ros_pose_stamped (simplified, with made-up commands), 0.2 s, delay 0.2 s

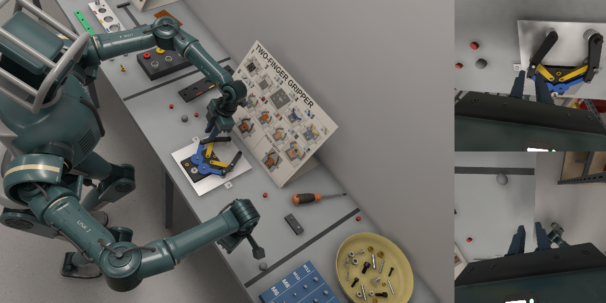R 541 -328 906, 0 0 -100, -72 -70 0, 22. L 498 76 872, -27 -9 -96, 31 -95 0, 22. Base. Camera 360 -699 1995, 14 52 -84, 99 -7 13
right_pose: {position: {x: 0.5414, y: -0.3278, z: 0.9060}, orientation: {x: 0.921, y: -0.390, z: 0.002, w: 0.000}}
right_gripper: {position: 0.0218}
left_pose: {position: {x: 0.4982, y: 0.0762, z: 0.8715}, orientation: {x: 0.977, y: 0.157, z: -0.145, w: 0.024}}
left_gripper: {position: 0.0219}
base: {forward: 0.0000, left: 0.0000, turn_left: 0.000}

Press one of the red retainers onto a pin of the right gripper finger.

right_pose: {position: {x: 0.5412, y: -0.3275, z: 0.9060}, orientation: {x: 0.921, y: -0.390, z: 0.002, w: 0.000}}
left_pose: {position: {x: 0.4771, y: 0.1492, z: 0.8800}, orientation: {x: 0.988, y: 0.141, z: -0.063, w: 0.011}}
left_gripper: {position: 0.0279}
base: {forward: 0.0001, left: -0.0002, turn_left: 0.000}
